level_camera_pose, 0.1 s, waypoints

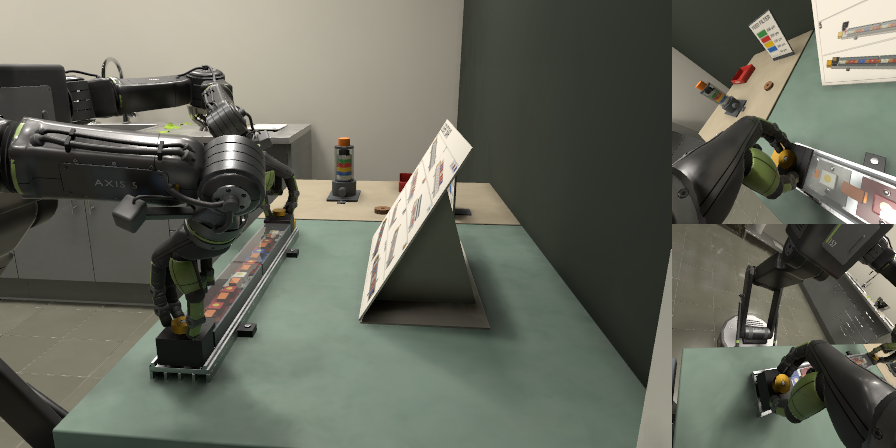R -190 298 609, -2 100 0, -68 -1 73, 36, tips 15 21 124, 24 72 125, 6 72 125, -10 40 66, -21 39 60. L -128 299 1157, 2 100 -1, -73 1 -68, 36, tips 15 -21 124, 24 -72 125, 6 -72 125, -10 -40 66, -22 -39 59. Base. Camera 368, 0 28 96, 100 0 0
R452575402498600500432499573036t500500500i500500500m500500500r500500500l500500500 L468575539502600499427501432036t500500500i500500500m500500500r500500500l500500500 B500500500

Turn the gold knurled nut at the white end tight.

R453575402499600499432500574030t500504500i500496500m500495500l499501499 L468575539502600499426501433030t500495500i500504500m500505500r501500501 B501500500
